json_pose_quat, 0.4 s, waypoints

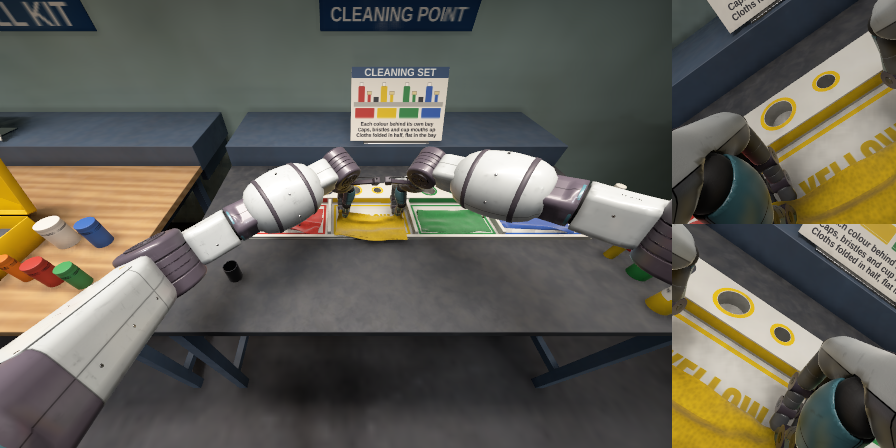R 831 -219 52, -12 0 -99, 99 0 -12, 0, tips 21 55 150, 31 66 153, 6 68 153. L 831 -33 50, -13 0 -99, -99 0 13, 0, tips 22 -50 151, 30 -70 154, 6 -69 153. Base. Head 0 46. Camera 201 0 634, 70 0 -72, 0 -100 0
{"right": {"position": [0.831, -0.219, 0.052], "rotation": [0.043, -0.707, -0.705, 0.044], "gripper": 0.000, "thumb": [0.021, 0.055, 0.150], "index": [0.031, 0.066, 0.153], "middle": [0.006, 0.068, 0.153]}, "left": {"position": [0.831, -0.033, 0.050], "rotation": [0.045, 0.704, -0.707, -0.047], "gripper": 0.000, "thumb": [0.022, -0.050, 0.151], "index": [0.030, -0.070, 0.154], "middle": [0.006, -0.069, 0.153]}, "base": [0.000, 0.000, 0.000], "head": [-0.001, 0.799]}

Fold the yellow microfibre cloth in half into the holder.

{"right": {"position": [0.867, -0.219, 0.034], "rotation": [0.024, -0.708, -0.706, 0.024], "thumb": [0.023, 0.064, 0.146], "index": [0.029, 0.057, 0.150], "middle": [0.006, 0.066, 0.152]}, "left": {"position": [0.865, -0.033, 0.032], "rotation": [0.028, 0.705, -0.708, -0.027], "thumb": [0.024, -0.064, 0.146], "index": [0.029, -0.059, 0.149], "middle": [0.006, -0.065, 0.151]}, "base": [0.000, -0.001, -0.001], "head": [0.001, 0.799]}
